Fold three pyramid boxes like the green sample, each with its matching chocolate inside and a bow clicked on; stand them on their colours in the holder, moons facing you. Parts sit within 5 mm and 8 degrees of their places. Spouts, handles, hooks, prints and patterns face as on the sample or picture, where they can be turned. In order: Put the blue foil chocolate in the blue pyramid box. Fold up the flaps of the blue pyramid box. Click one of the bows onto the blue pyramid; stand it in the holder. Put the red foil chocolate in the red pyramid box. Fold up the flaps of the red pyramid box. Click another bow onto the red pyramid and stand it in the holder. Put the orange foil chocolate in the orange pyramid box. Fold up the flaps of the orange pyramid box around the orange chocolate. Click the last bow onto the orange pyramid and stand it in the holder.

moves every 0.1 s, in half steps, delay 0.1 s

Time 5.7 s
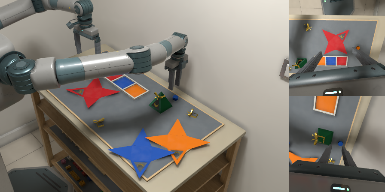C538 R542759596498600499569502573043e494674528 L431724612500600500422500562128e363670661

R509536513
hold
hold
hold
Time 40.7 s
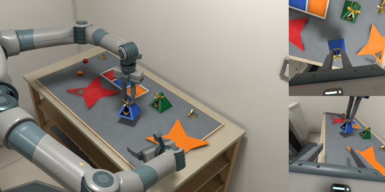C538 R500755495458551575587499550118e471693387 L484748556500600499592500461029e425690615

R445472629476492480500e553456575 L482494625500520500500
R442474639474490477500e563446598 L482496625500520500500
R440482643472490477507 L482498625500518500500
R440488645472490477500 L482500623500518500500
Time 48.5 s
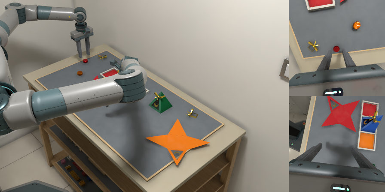C538 R469759571475593527573500568128e489666472 L410769688500600499427500432044e329690665

L502550498502498500500
L500544498
L500532498
hold
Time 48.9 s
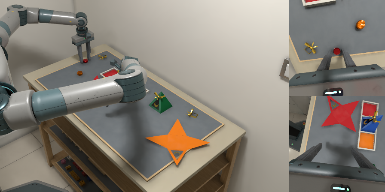C538 R470759571475593527573500568128e489666472 L411777688499600500427500431044e330692665

hold
hold
hold
L498498498500500500483
hold
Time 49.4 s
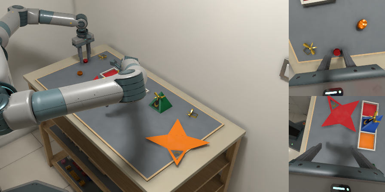C538 R469759571475593527573500568128e489666472 L411778688500600500427500431044e330693665

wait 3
L498496496500500500497
hold
hold
L500498498
hold
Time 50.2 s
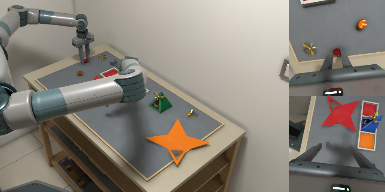C538 R469759571475593527573500568128e489666472 L411778688500600500427500431030e330693665

hold
L500490498
L498484496
L501470488
L504458476
L513446449
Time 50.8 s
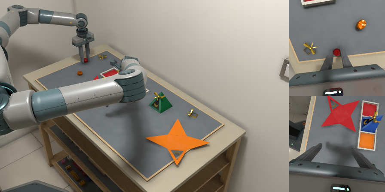C538 R470759571475593527573500568128e489666472 L411777688500600500427500431030e330693665

L522444420
L531448384
L538454359
L543462341500502500500e546496500
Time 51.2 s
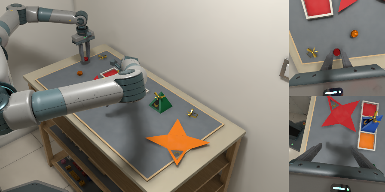C538 R469759571475593527573500568128e489666472 L414769678500600500427500431030e330691665

L544472333
L542484331
L542494329
L542504329
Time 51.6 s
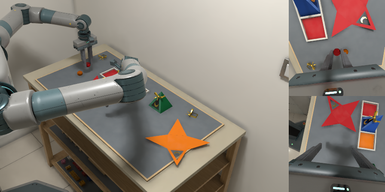C538 R470759571475593527573500568128e489666472 L421764653500600501427501432030e337691665

L542514331e604524484
L542522339e606524480
L538526353e603530476
L529524384e585528476
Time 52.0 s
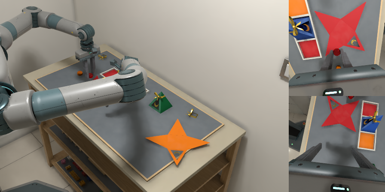C538 R470759571475593527573500568128e489666472 L428766627500600501427500432030e352694663

L520518416
L511510451
hold
hold
